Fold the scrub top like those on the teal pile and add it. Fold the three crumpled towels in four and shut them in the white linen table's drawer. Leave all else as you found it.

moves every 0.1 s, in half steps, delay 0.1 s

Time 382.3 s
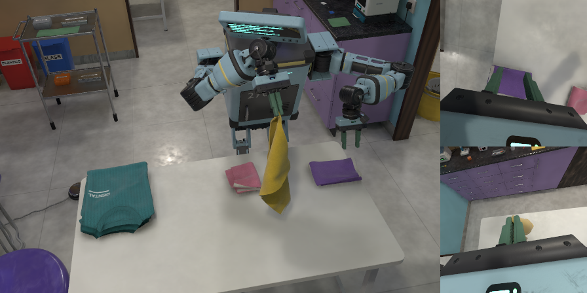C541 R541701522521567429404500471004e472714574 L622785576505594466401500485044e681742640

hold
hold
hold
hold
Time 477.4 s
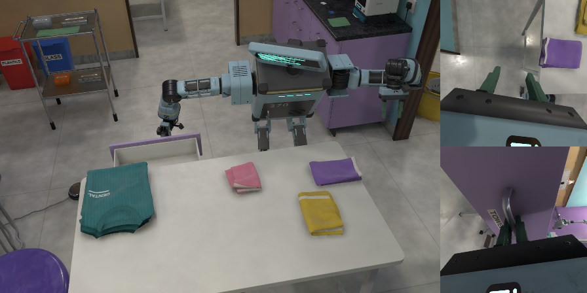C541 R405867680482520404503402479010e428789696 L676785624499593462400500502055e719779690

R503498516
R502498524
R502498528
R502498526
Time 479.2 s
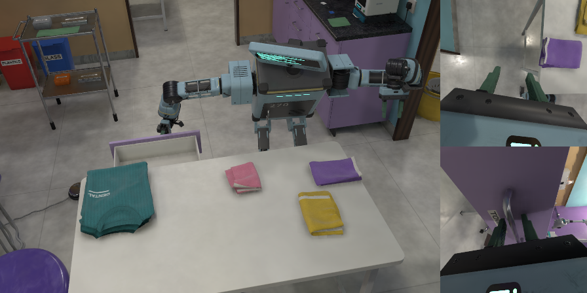C541 R405867685482520404504402479033e428792698 L676785624499593462400500502055e719779690

R503494514506502502503
R502490526510504503500
R503488534512504503500
R503478534512504503500
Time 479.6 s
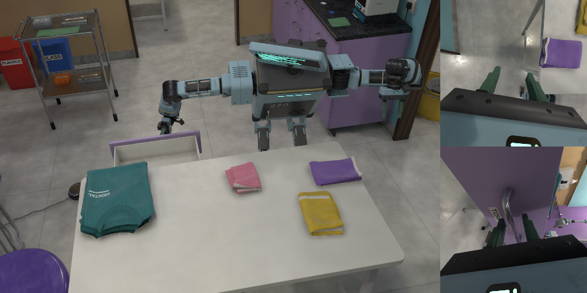C541 R405866688480523405504403475036e428790697 L677785624499593462400500502055e719779690

R500466530512502503505
R498450522510500501500
R497438516508500501506e503442488
R495430514508500501500e503442486
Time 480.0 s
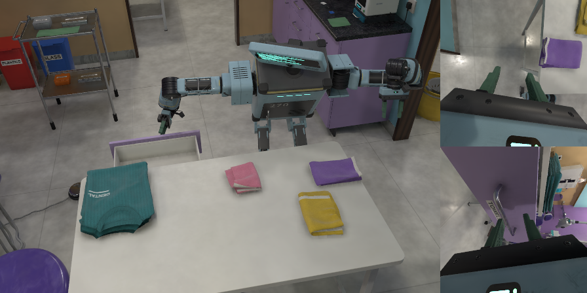C541 R405857695478532408506406466044e428784696 L676785624499593462400500502055e719779690

R495430510508500501504e505444482
R498430498508500501500e510434475
R501426484510500503504e518418473
R502424476510500503500e526406476
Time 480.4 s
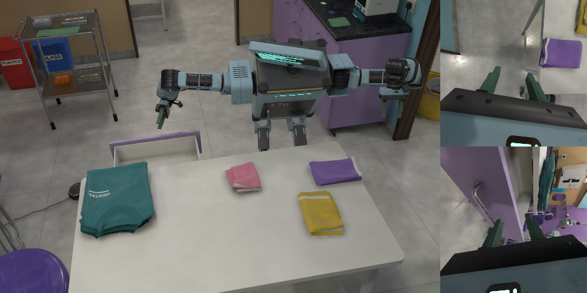C541 R404842696477537410506408461052e430770692 L676785624499593462400500502055e719779691

R504422476510500501504e534402481
R504424478510500501500e539404483
R504428478510500501500e543412487
R501440482508498501500e539430487
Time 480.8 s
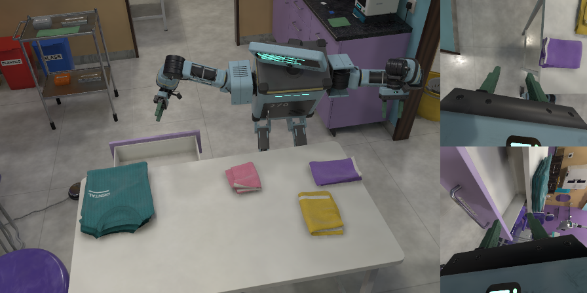C541 R405827691476543413508411454056e437749687 L676785624499593462400500502055e719779691

R501456488506498500500
R500478494
R500492498500500500504
hold
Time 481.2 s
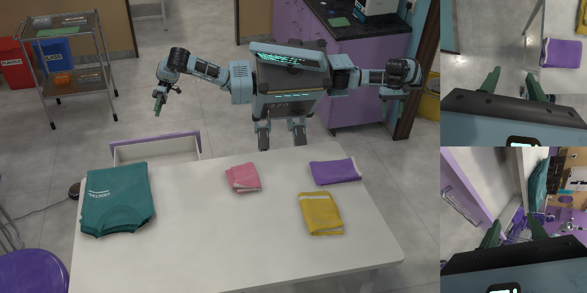C541 R406818688477547415508413451056e443739685 L677785624499593462400500502055e719779691

R500500500500500502497
hold
R500500500500500500500
hold
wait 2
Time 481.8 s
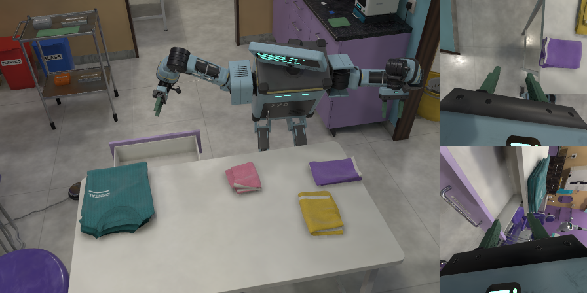C541 R406818688477546415509413451057e443739685 L676785624499593462400500502055e719779691

R498498498500500502500
R494496498498502506500
R490494495495502510500
R489490493493504513500
R485486493493506517500
